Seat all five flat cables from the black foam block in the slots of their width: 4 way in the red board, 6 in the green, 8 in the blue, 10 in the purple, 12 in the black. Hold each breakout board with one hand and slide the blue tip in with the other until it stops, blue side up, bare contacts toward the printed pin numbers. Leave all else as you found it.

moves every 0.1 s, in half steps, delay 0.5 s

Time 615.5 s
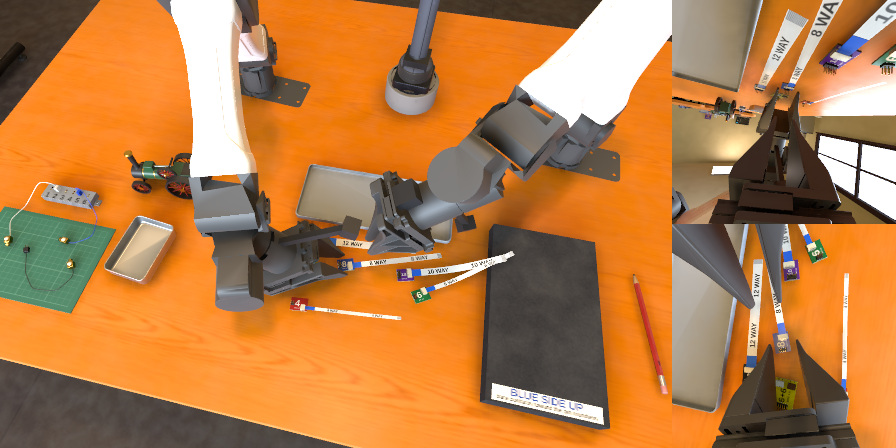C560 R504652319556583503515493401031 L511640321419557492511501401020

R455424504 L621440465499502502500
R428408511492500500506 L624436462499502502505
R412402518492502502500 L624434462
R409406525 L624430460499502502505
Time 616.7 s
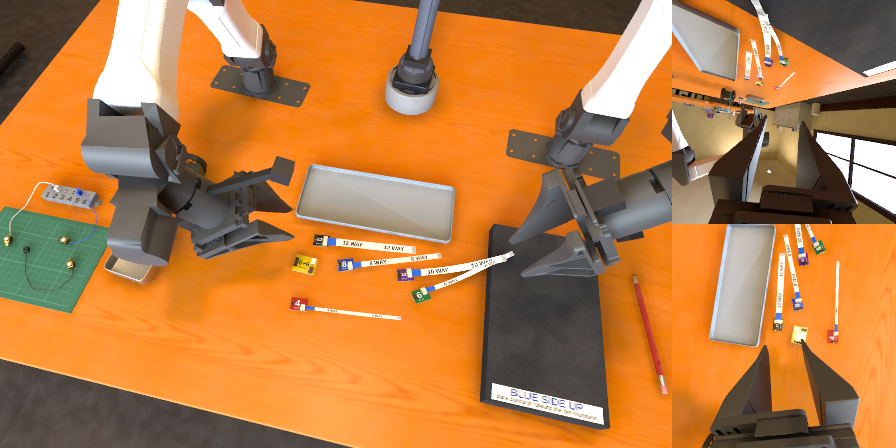C560 R483629327556583504514495401043 L561618305419557492510500401043

hold
hold
hold
hold
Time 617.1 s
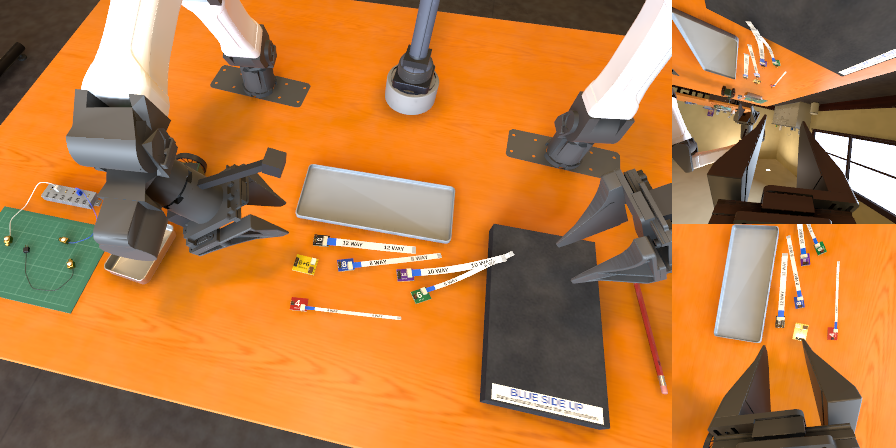C560 R482628327556583503515494401046 L568616303419558492510501401046

hold
L498494499
hold
hold
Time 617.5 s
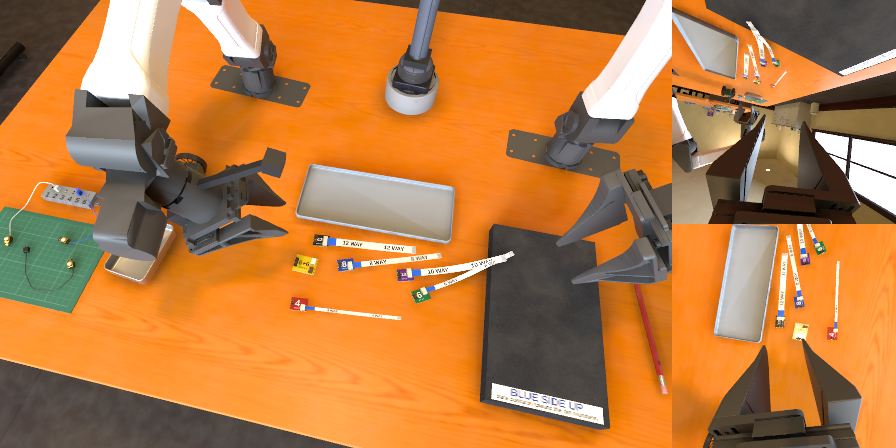C560 R482628327556583503515494401046 L568616303419558492511501401046

hold
hold
hold
hold
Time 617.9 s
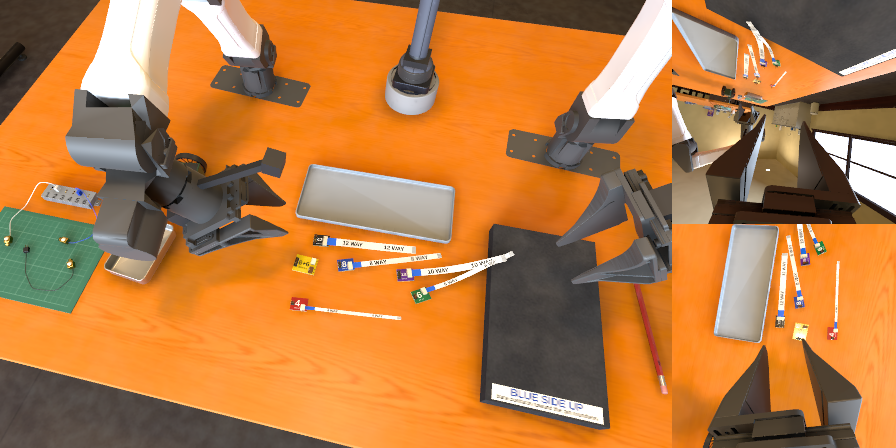C560 R482628327556583503515494401046 L568616303419558492511501401046

hold
hold
hold
hold
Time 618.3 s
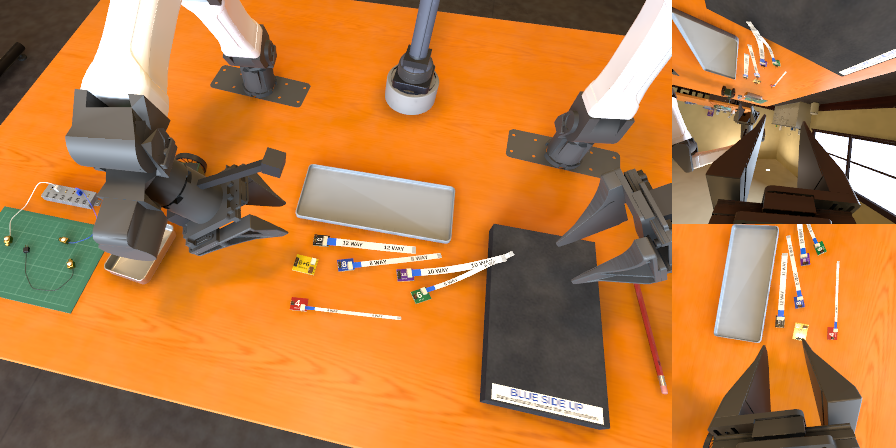C560 R482628327556583503515494401046 L568616303419558492511501401046

hold
hold
hold
hold
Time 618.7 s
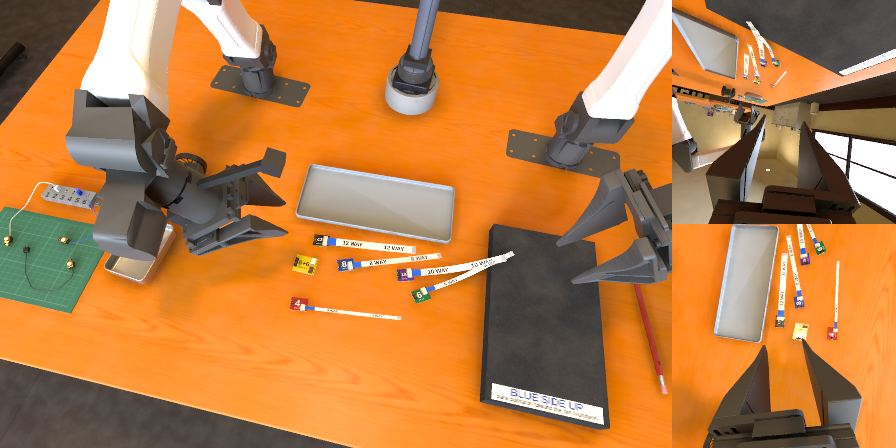C560 R482628327556583503515494401046 L568616303419558492511501401046

done
